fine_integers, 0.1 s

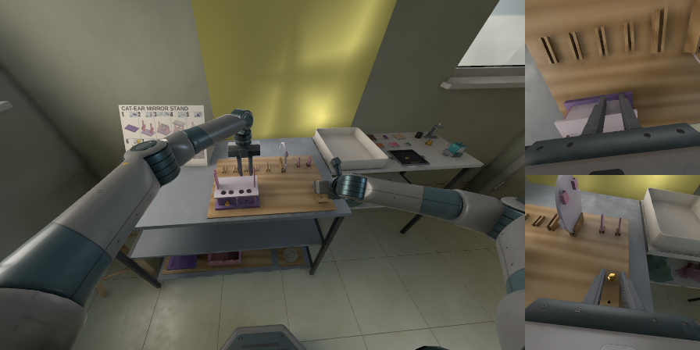R 663 -283 36, 71 1 -71, 1 -100 0, 33. L 710 36 51, -21 -1 -98, 2 -100 0, 30. Base. Head -3 42. Camera 140 -6 589, 74 -4 -67, -5 -100 0
66255,-28283,3566,-28957,-183,-11980,3257,71017,3612,5103,31185,321,-3314,2983,0,0,0,-533,7334

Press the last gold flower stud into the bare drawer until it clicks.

66248,-28260,3550,-28960,-164,-11987,0,71011,3605,5106,31171,318,-3316,2983,4,2,3,-509,7335
